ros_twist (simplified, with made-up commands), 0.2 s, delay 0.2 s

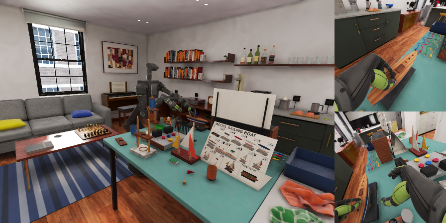R 563 -232 1009, 63 45 -63, 57 -82 -2, 71, tips 15 4 124, 24 90 125, 7 90 126, -10 40 66, -21 39 60. L 672 -81 923, 35 -50 -79, -82 -58 0, 11, tips 15 -28 124, 15 -65 125, 6 -43 68, -10 -41 60, -21 -39 55. Base. Camera 1118 -1850 1404, -38 89 -24, 91 40 3

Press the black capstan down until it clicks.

right_twist: {linear: {x: 0.000, y: 0.000, z: 0.000}, angular: {x: 0.00, y: 0.00, z: 0.00}}
right_gripper: {position: 0.071}
right_thumb: {thumb_x: 0.000, thumb_y: 0.000, thumb_z: 0.000}
right_index: {index_x: 0.000, index_y: 0.000, index_z: 0.000}
right_middle: {middle_x: 0.000, middle_y: 0.000, middle_z: 0.000}
right_ring: {ring_x: 0.000, ring_y: 0.000, ring_z: 0.000}
right_little: {little_x: 0.000, little_y: 0.000, little_z: 0.000}
left_twist: {linear: {x: -0.019, y: -0.009, z: 0.040}, angular: {x: -0.01, y: 0.00, z: -0.01}}
left_gripper: {position: 0.011}
left_thumb: {thumb_x: 0.000, thumb_y: 0.000, thumb_z: 0.000}
left_index: {index_x: 0.000, index_y: 0.000, index_z: 0.000}
left_middle: {middle_x: 0.000, middle_y: -0.002, middle_z: 0.005}
left_ring: {ring_x: 0.000, ring_y: -0.001, ring_z: 0.011}
left_little: {little_x: -0.001, little_y: 0.001, little_z: 0.005}
cmd_vel: {linear: {x: 0.000, y: 0.000}, angular: {z: 0.00}}
